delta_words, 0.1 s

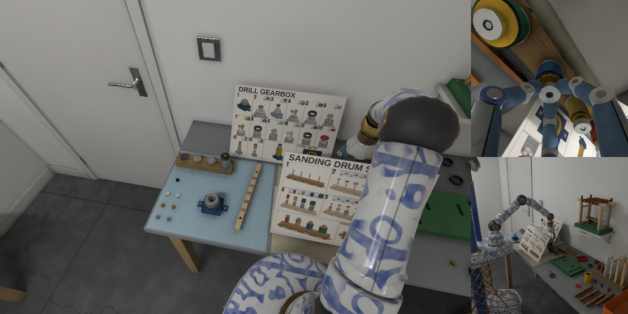R 413 667 492, 1 100 1, -98 1 -20, 20, tips 0 -19 146, 17 8 146, -14 9 146. Base. Camera 780, 0 78 63, 100 0 0

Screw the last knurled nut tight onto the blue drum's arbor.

R right 1 down 1 cw 31 tipleft 1 close 15t501523487i472482480m524485482 B500500500
